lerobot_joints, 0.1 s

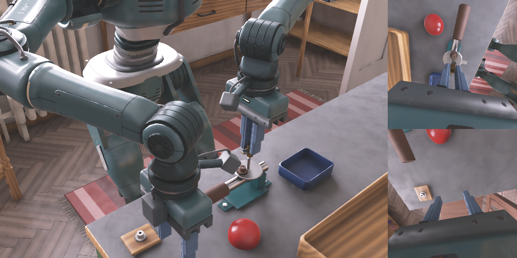R joints 84 44 -90 71 -93 85 -62, 561 -311 93, 0 0 -100, 100 -1 0, 52. L joints 98 -4 -105 66 -76 79 -22, 484 -81 130, 0 0 -100, -100 0 0, 13. Torso joints 356. Base. Camera 896 -541 586, -65 51 -57, 62 79 0
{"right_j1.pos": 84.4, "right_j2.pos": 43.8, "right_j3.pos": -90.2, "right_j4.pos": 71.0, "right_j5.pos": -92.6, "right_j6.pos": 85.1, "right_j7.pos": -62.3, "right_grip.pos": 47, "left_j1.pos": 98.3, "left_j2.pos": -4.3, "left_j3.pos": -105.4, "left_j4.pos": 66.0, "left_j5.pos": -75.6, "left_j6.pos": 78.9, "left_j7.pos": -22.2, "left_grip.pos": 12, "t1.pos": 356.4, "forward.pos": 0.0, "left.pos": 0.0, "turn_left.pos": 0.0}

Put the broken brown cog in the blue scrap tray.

{"right_j1.pos": 84.8, "right_j2.pos": 43.5, "right_j3.pos": -90.1, "right_j4.pos": 74.5, "right_j5.pos": -92.8, "right_j6.pos": 85.8, "right_j7.pos": -58.5, "right_grip.pos": 22, "left_j1.pos": 100.8, "left_j2.pos": 0.9, "left_j3.pos": -104.3, "left_j4.pos": 72.2, "left_j5.pos": -74.9, "left_j6.pos": 80.0, "left_j7.pos": -21.3, "left_grip.pos": 0, "t1.pos": 356.4, "forward.pos": 0.0, "left.pos": -0.1, "turn_left.pos": 0.0}
